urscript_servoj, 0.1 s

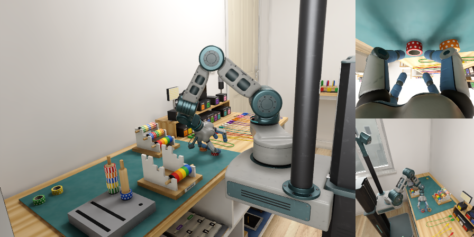R joints 59 -87 40 119 45 45 63, 405 -213 843, -20 -67 -72, 54 -68 49, 70, tips 0 -45 157, 45 0 158, 0 44 157, -45 0 157. Torso joints 578. Base. Camera -181 799 1294, 61 -75 -26, -78 -62 -7
servoj([1.0299, -1.5128, 0.7059, 2.0782, 0.7837, 0.7833, 1.1007])
rq_move(143)
set_thumb([0.000, -0.045, 0.157])
set_index([0.045, 0.000, 0.158])
set_middle([0.000, 0.044, 0.157])
set_ring([-0.045, 0.000, 0.157])
set_torso([0.578])
set_base([0.000, 0.000, 0.0000])

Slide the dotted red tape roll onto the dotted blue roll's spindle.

servoj([1.0323, -1.5100, 0.7451, 2.0703, 0.7583, 0.7538, 1.1301])
set_middle([0.000, 0.045, 0.157])
set_base([0.000, 0.000, -0.0003])
